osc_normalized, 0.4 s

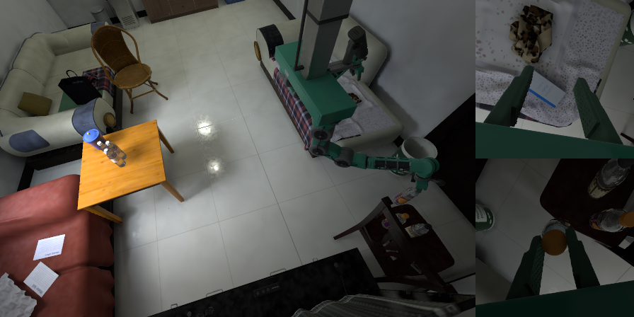R 478 -638 756, 29 -25 -92, -64 -77 0, 30. L 608 285 826, 39 3 -92, 7 -100 0, 57. Base. Camera -565 -837 1990, 6 51 -86, 96 -26 -9

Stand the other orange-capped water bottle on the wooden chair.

[0.112, -0.463, -0.299, 0.001, -0.008, -0.095, 1.00, 0.000, 0.000, 0.000, 0.000, 0.000, 0.000, -0.10, 0.000, 0.000, 0.000]
